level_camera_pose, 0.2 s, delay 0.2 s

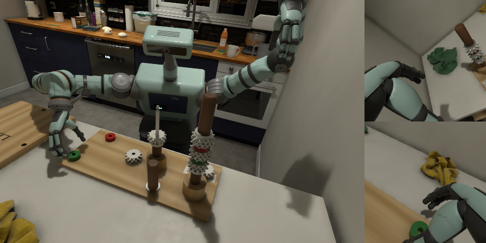R -298 418 465, 44 89 -11, -26 0 -97, 66, tips 12 0 105, 18 78 105, 3 78 105. L 247 100 508, 0 100 0, 8 0 100, 81, tips 13 10 103, 18 -89 104, 3 -90 105. Base. Camera 1360, 5 54 84, 100 -8 0
R425604366544589489474500403066t500500500i500500500m500500500 L562525377500600500508500600081t500500500i500500500m500500500 B500500500

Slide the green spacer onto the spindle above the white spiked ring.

R421606366543589489474500403066
